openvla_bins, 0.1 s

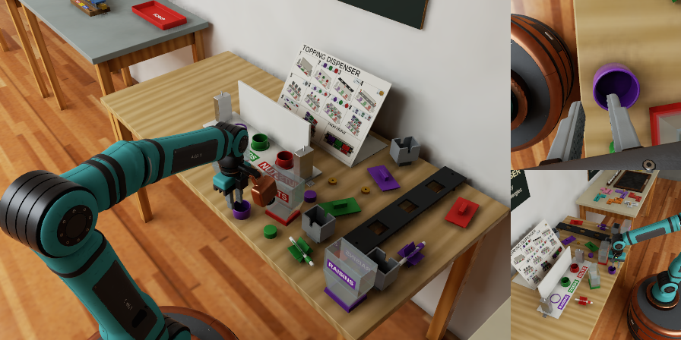R -60 92 1345, 4 77 64, 65 -51 57, 25. Base. Camera 1000, -4 -77 -64

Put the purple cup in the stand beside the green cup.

128 133 132 128 127 129 58 128 128 128
